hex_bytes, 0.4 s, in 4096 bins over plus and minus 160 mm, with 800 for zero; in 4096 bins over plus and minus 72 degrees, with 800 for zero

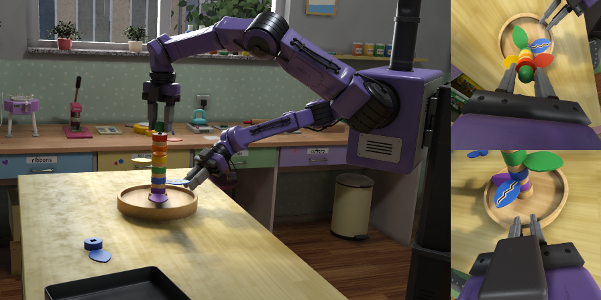R -80 489 1615, -63 56 -54, -65 0 76, 20. L -165 305 1545, 0 100 0, 92 0 -38, 39. Camera 543, 1 23 97, 100 -6 0

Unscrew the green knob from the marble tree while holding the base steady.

800800800800800800C947F9800807802801C04966
